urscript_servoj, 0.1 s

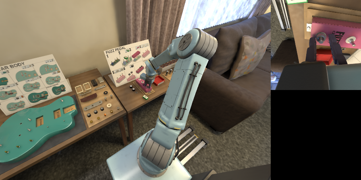R joints 64 37 41 113 -49 50 -125, 440 -260 867, 0 0 -100, 94 35 0, 26. Torso joints 459. Camera 7 142 1447, 58 -37 -73, -54 -84 0
servoj([1.1196, 0.6480, 0.7121, 1.9802, -0.8476, 0.8700, -2.1880])
rq_move(162)
set_torso([0.459])

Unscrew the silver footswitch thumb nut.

servoj([1.0945, 0.6295, 0.6707, 1.9887, -0.7980, 0.8547, -2.0216])
